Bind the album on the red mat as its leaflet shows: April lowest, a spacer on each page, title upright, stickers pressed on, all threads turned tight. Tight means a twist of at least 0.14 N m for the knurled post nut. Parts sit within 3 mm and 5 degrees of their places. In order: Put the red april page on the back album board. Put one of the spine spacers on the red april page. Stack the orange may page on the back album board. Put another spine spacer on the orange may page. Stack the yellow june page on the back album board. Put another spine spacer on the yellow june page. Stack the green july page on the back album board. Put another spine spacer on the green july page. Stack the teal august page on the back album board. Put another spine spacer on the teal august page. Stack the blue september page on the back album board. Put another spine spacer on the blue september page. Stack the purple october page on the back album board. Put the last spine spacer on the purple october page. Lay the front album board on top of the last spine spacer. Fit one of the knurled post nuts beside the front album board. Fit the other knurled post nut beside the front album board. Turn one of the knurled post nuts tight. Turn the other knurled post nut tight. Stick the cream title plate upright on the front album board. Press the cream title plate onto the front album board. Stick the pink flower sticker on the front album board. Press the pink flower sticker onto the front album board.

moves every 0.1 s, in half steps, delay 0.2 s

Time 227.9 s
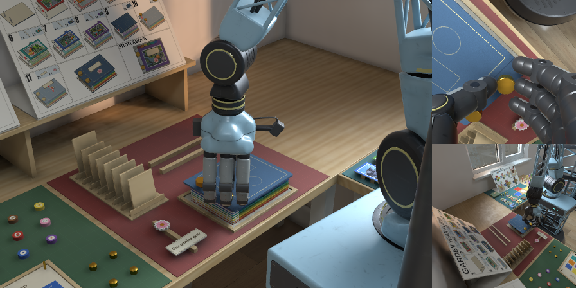C530 R507666497500600499487499401021t500479675i530518677m500523678r470518677e564499474

R501498498500582500500r500499500
R501500498500580500500t500506498
R500500500500582500500
R500500500501582498500
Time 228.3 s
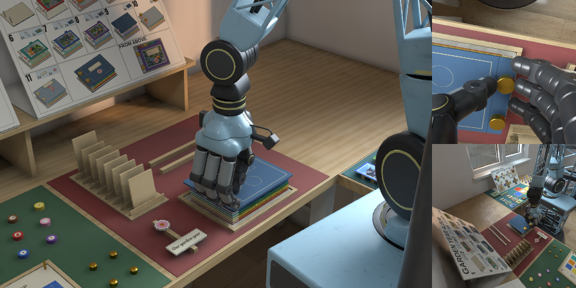C530 R507666497500600500429500429020t500480675i530516677m500523679r470517676e562499470

R500500500501582498500
R500500500500582500500
R501498498500582500500
R500498500500582500500
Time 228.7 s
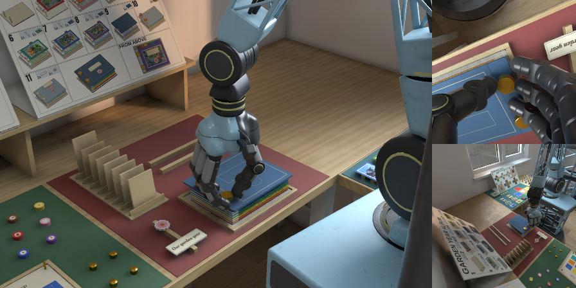C530 R507666496501600500402501480020t500480675i530516677m500523679r470517677e560498468

R500500500500582500500
R500500500500582500500
R500500500500582500500
R500500500500582500500
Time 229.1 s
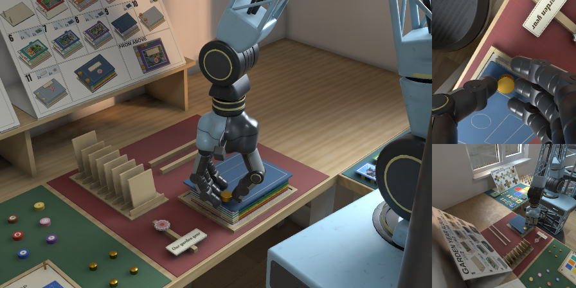C530 R507666496500600500407500537020t500480675i530516677m500523679r470517677e559498466

R500500500500582500500
R500500500500582500500
R500500500500582500500
R500500500500580500500
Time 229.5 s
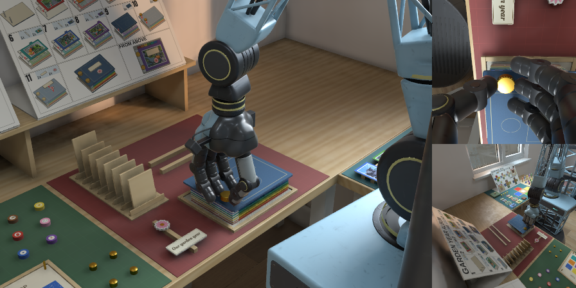C530 R507666496500600500437501577020t500480675i530516677m500523679r470517677e558498464

R500500500500582500500
R500498500500582500500
R499498502500582500500
R499500502500582500500
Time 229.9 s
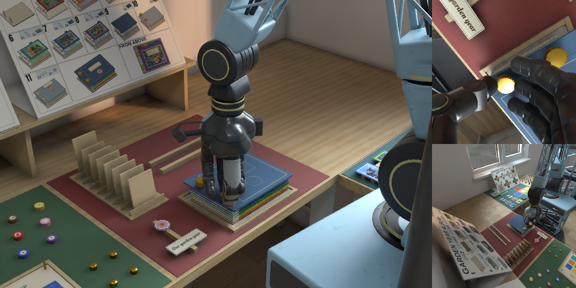C530 R506666496500600500497500600020t500480675i530516677m500523679r470517677e556498462

R499500502501582498500m500491498
R499500502501582498500
R499500502500582500500
R500500500500582500500t500507498r500499500
